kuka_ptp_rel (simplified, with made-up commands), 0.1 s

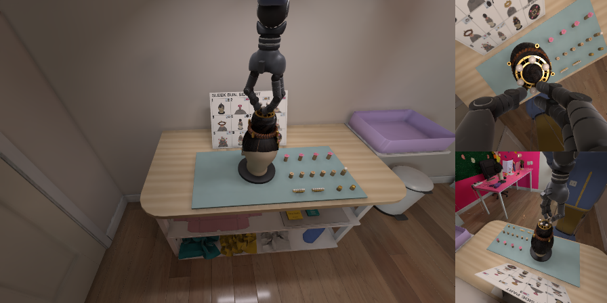R joints 134 15 -118 100 -69 39 -79, 721 10 364, -1 -2 -100, -33 -94 3, 14, tips 0 -19 177, 15 18 178, -15 17 178. Torso joints 585. Base. Camera 139 14 658, 73 15 -66, 20 -98 0

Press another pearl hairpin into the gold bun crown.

PTP_REL {A1 0.54, A2 -0.12, A3 -0.51, A4 -0.05, A5 0.44, A6 0.48, A7 -0.03}
